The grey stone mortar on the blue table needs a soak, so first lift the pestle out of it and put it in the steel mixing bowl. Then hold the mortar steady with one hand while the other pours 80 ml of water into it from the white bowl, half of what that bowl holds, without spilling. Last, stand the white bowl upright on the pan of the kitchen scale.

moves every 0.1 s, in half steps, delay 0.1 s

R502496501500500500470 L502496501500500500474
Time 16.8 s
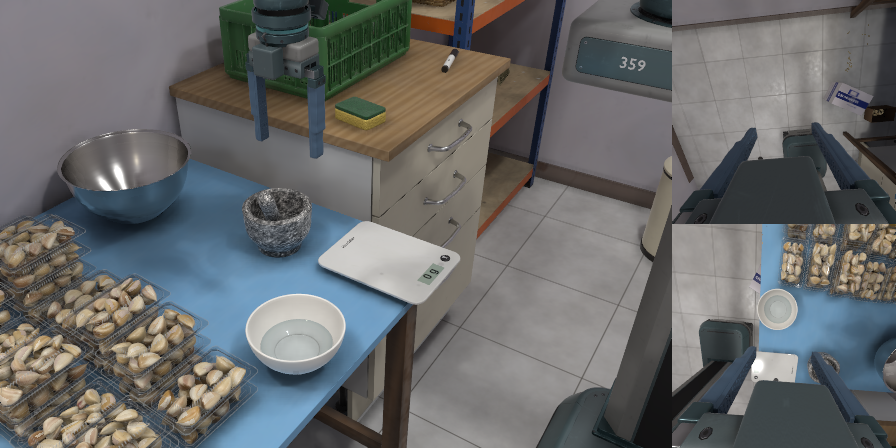C534 R488604448500600501418500557080e513541453 L588604272500600500417500556080e602541293

R503496502500504500500 L498496506
R501496506499508502500 L493496517499500502500
R502496511497516500500 L483496533498498503500
R501496516497524500500 L474496548498498503500
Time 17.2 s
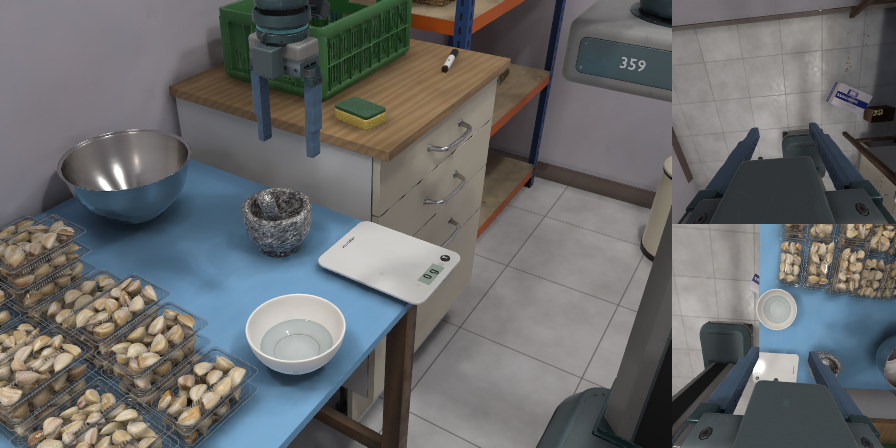C534 R488604449500600500421500561057e513541454 L586604275499600499417500556059e601541297

R500496520496532499500 L466496559498498503500
R499496522494536501500 L458496566496498505500
R498496523494538501500 L458496571497496508500
R498496523496538499500 L457496572
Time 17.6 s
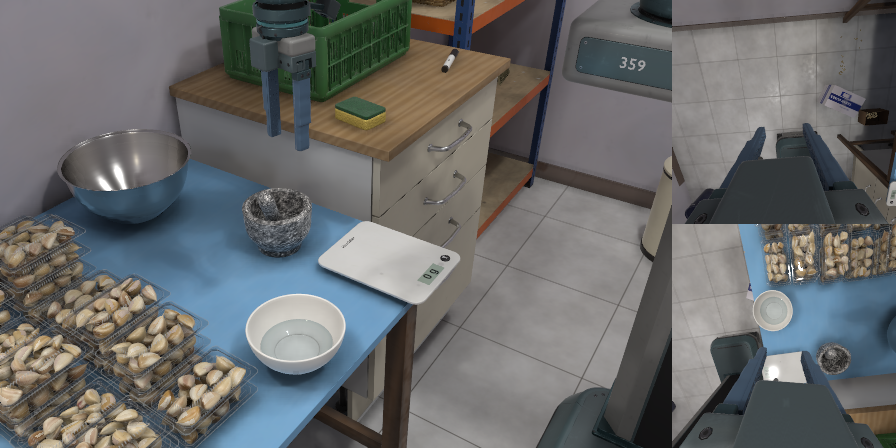C534 R487604453500600496439503579050e513541459 L578604288496600497416498554054e596541310

R498496523496540499500 L457496572498498506500
R498496523496540499500 L457496572498498506500
R499496524496538499500 L458496573498498506500
R499496524494538498500 L458496573498500506500
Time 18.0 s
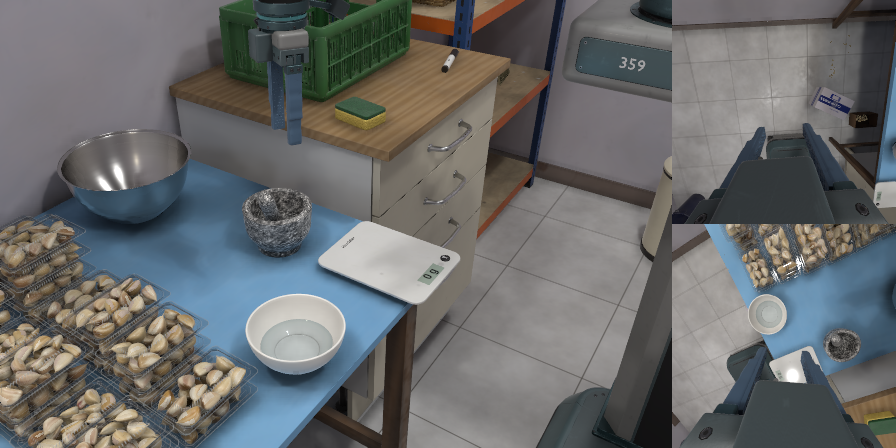C534 R486604458499600493463506593050e513541465 L568604303492600496415496553054e591541324

R498496523494538498500 L457496572500500507500
R497496525496538499500 L457496572500500507500
R498496523496540499500 L458496573500500507500
R498496523494540498500 L458496573500500507500
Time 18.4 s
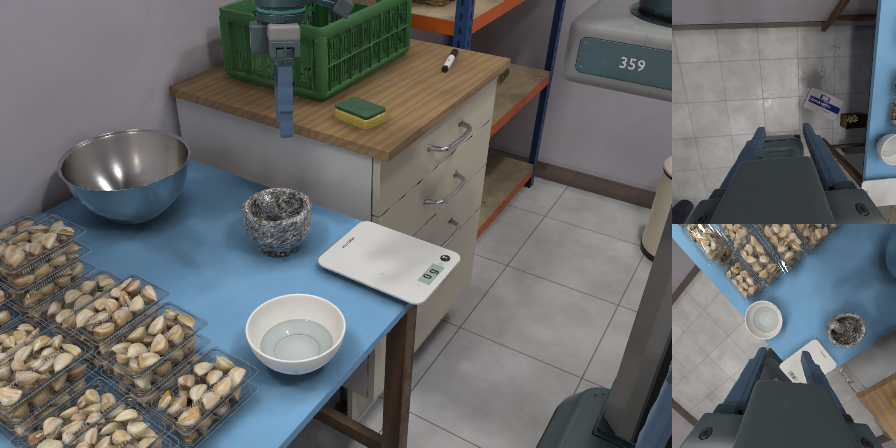C534 R485604462498599490491510599050e512541470 L559604318488599495416493553054e586541338

R498496523494538498500 L458494573500500507500
R497496525494538498500 L458496573500500507500
R497496525494538498500 L458496573501500506500
R495494524494538498500 L458494573502500507500
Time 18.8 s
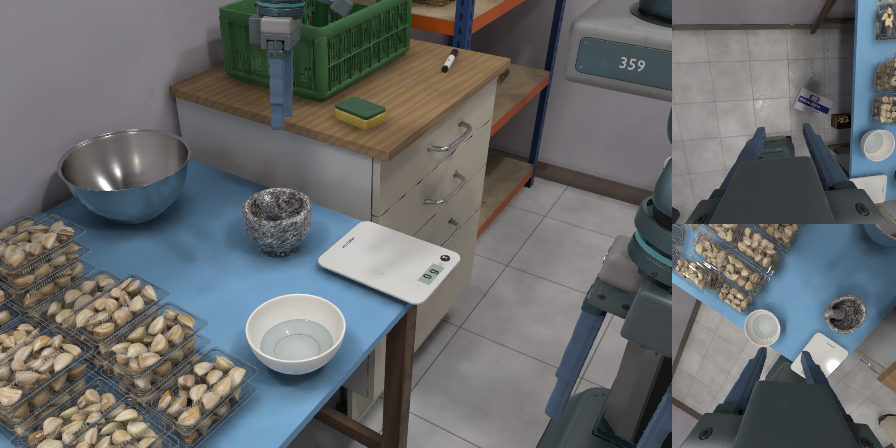C534 R484604467496599487518514597050e512541476 L550603334484598494416489553054e581541352

R496494522494538498500 L458494573502500507500
R497494525494538498500 L460494575502500507500
R497496525492540497500 L460494575502502507500
R495496524494540495500 L460494575502502507500
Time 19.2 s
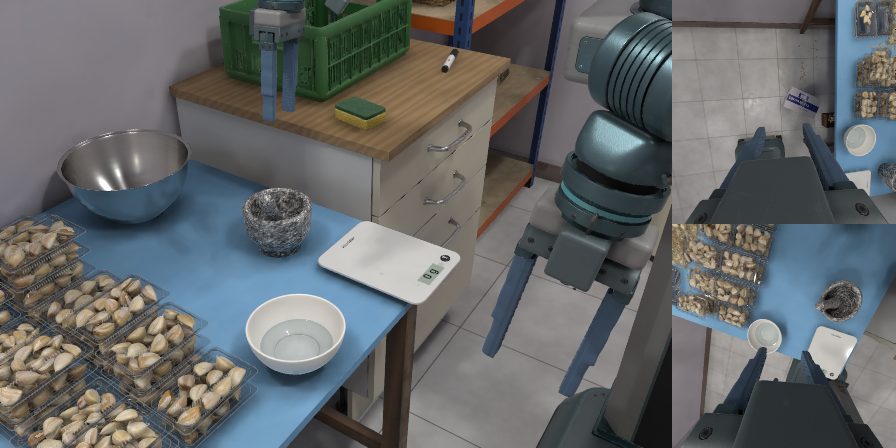C534 R483603472494599484542517589050e512541480 L541603347480598496416485553054e577541361

R495496524494538495500 L461494573502500507500
R495494524492538497500 L460494575502500507500
R494494525492538497500 L461494576502502507500
R495494524492538497500 L461494576502502507500
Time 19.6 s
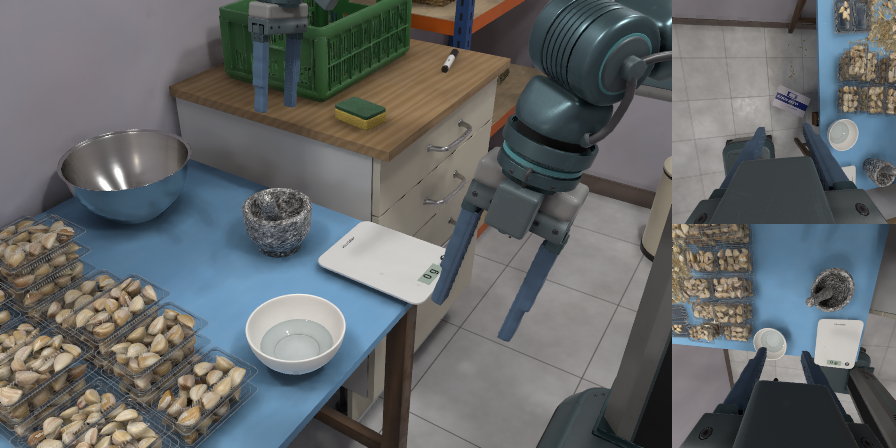C534 R481603477492598481565520573050e512541486 L532602363476597497417481553054e572541373

R494494525494538495500 L461494576504500505500
R495494524494538495500 L463494574504500505500
R494494525494538495500 L463494574504502505500
R495494526492538497500 L461492576505502506500
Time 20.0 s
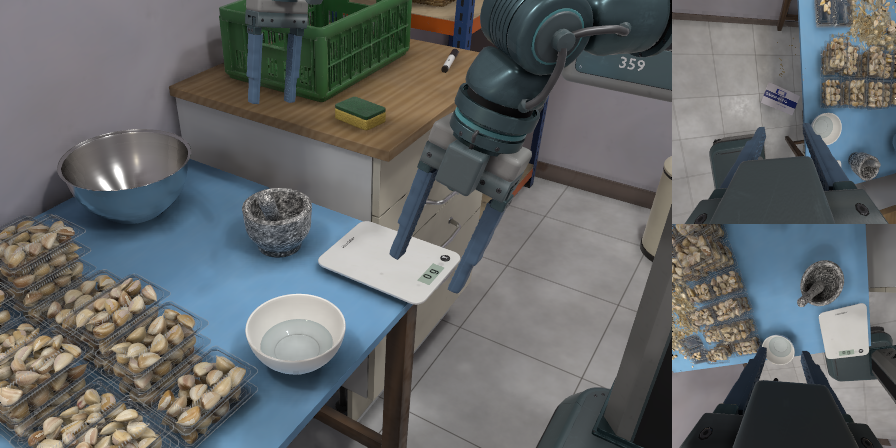C534 R479602483490597478585520548050e511541492 L523602381472596500419476553054e565541389

R494494525491538496500 L461492576505500506500
R494494525492538494500 L463492577504500505500
R493494527492538494500 L463492577504500505500
R493494527491536496500 L463492577505502506500
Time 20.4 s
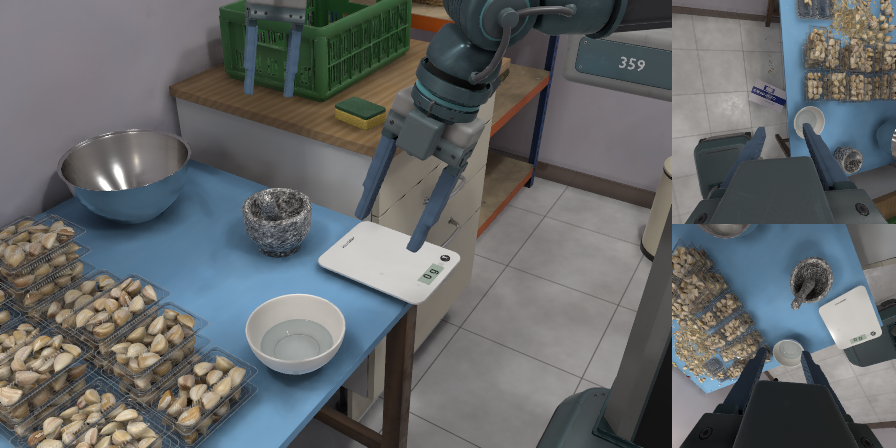C534 R477602488487596476596518522050e511541498 L515601397468595502420472553054e560541401

R493494527491538496500 L464492575505502506500
R491492526491538496500 L466492577506500505500
R491492526492536494500 L466492577506500505500
R493492527492536494500 L466492577506500505500
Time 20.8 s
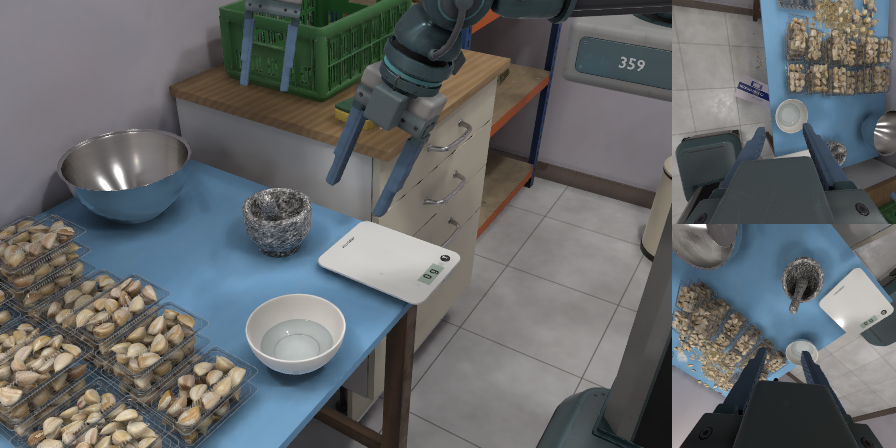C534 R475601494484595474599515494050e510541504 L507600413465593506421467552054e555541412

R493494522491534496500 L469494569505500504500
R495494521491528496500 L474494558505500504500
R497494515494522495500 L480494545
R499494512497514498500 L487494530503500502500
